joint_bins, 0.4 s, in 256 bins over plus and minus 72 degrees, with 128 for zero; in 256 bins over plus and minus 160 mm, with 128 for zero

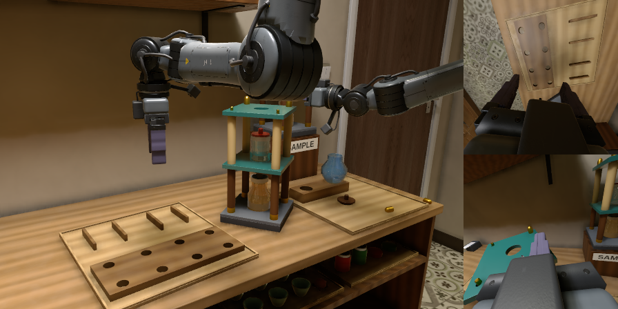R joints -15 22 -37 99 24 12 14, 464 -110 1172, 95 31 1, 31 -95 -1, 0. L joints -5 5 1 100 40 -98 33, 387 333 1073, 0 0 -100, 96 -28 0, 85. Torso joints 769. Base. Camera -375 615 1292, 82 -51 -27, -53 -85 1

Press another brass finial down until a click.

127 129 128 132 128 124 127 87 128 128 128 128 128 128 128 230 128 128 128 128
